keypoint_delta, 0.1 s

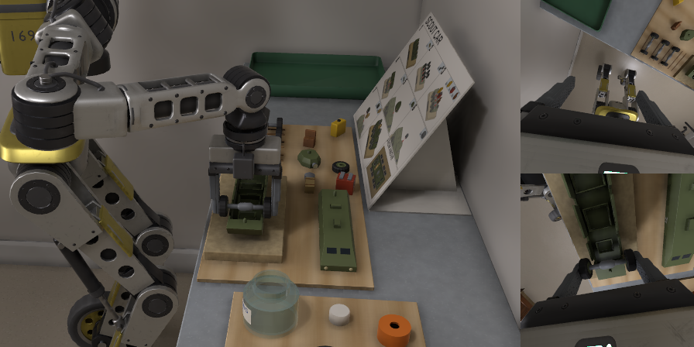R -17 584 912, 0 100 0, 100 0 -6, 86. L -112 321 1489, 0 100 0, 16 0 -99, 110. Base. Camera 662, 1 50 87, 100 -1 0

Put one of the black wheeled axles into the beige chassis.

R501512500506500500494500500 B500500500
